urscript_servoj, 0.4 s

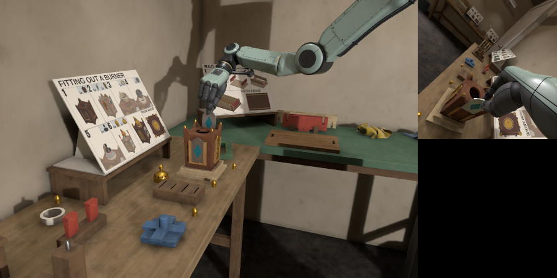R joints 33 39 58 50 -100 -102, 669 -179 225, 21 16 -96, 25 95 21, 0, tips 20 47 148, 22 64 150, 8 54 76, -14 51 67. Torso joints 780. Base. Camera 442 909 455, 19 -94 -30, -98 -21 2
servoj([0.5676, 0.6752, 1.0115, 0.8800, -1.7507, -1.7801])
rq_move(255)
set_thumb([0.020, 0.047, 0.148])
set_index([0.022, 0.064, 0.150])
set_middle([0.008, 0.054, 0.076])
set_ring([-0.014, 0.051, 0.067])
set_torso([0.780])
set_base([0.000, 0.000, 0.0000])

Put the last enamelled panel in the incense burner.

servoj([0.5655, 0.6795, 0.9190, 0.8695, -1.6924, -1.8486])
set_thumb([0.023, 0.060, 0.144])
set_index([0.024, 0.050, 0.145])
set_middle([0.008, 0.053, 0.076])
set_ring([-0.014, 0.051, 0.068])
set_base([0.000, 0.000, -0.0006])
